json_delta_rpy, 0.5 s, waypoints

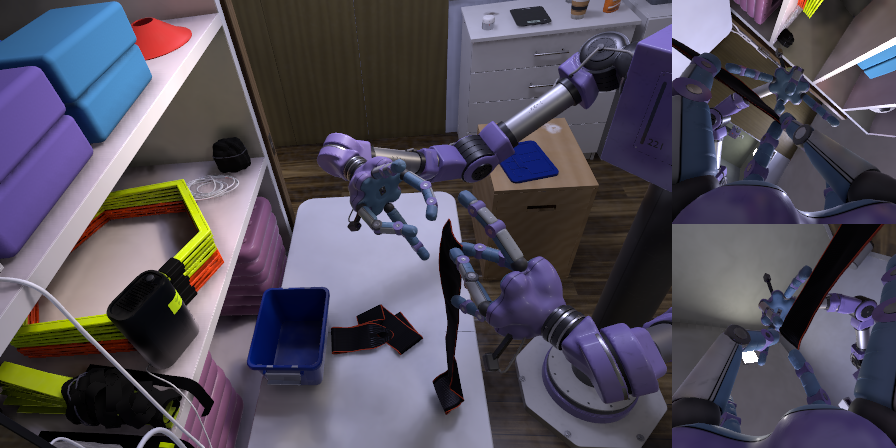R 693 -168 538, -2 100 -5, -98 -1 21, 26, tips 0 -23 179, 146 0 158, 0 23 179, -145 0 158. L 695 -54 542, 1 -100 -8, 99 0 10, 0, tips 0 5 181, 115 0 177, 0 -14 183, -116 0 177. Camera 1078 303 1140, -30 -66 -69, -83 54 -15

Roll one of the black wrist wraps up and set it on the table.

{"right": {"position": {"x": -0.3, "y": -0.8, "z": 0.5}, "rotation": {"roll": -2.2, "pitch": -12.0, "yaw": -0.1}, "thumb": {"thumb_x": 0.0, "thumb_y": 0.2, "thumb_z": -0.1}, "index": {"index_x": 0.3, "index_y": 0.0, "index_z": -0.3}, "middle": {"middle_x": 0.2, "middle_y": 0.5, "middle_z": -0.1}, "ring": {"ring_x": -0.6, "ring_y": 0.0, "ring_z": -0.3}}, "left": {"position": {"x": -0.3, "y": -0.4, "z": 1.3}, "rotation": {"roll": 0.3, "pitch": 5.7, "yaw": 0.4}, "thumb": {"thumb_x": 0.0, "thumb_y": -10.8, "thumb_z": -5.6}, "index": {"index_x": 0.1, "index_y": 0.0, "index_z": -0.1}, "middle": {"middle_x": -0.4, "middle_y": 20.1, "middle_z": -11.3}, "ring": {"ring_x": -0.7, "ring_y": 0.0, "ring_z": -0.1}}}
